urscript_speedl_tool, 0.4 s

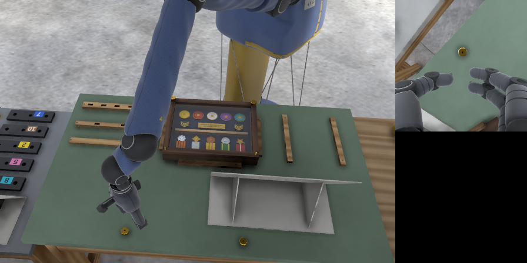R -197 1002 476, 1 100 2, -62 -1 79, 27, tips 0 -26 158, 15 24 160, -15 24 160. Base. Camera 1094, 1 78 63, 100 -1 0

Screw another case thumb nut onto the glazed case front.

speedl(in_tool([0.063, 0.013, 0.121, 0.00, 0.00, 0.00]), a=5)
rq_move(209)
set_thumb([0.000, 0.000, 0.000])
set_index([0.000, 0.000, 0.000])
set_middle([0.000, 0.000, 0.000])
set_base([0.000, 0.000, 0.000])
